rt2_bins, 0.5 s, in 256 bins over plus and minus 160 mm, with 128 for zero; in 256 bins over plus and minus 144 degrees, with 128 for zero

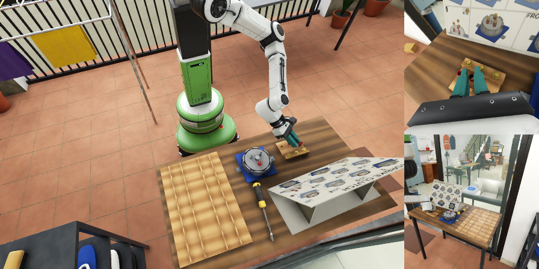R 702 281 49, 63 48 -61, 60 -80 0, 16. Base. Camera 1072 -222 884, -55 10 -83, 28 96 -7

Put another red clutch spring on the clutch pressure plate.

0 134 84 162 126 132 116 228 128 128 128
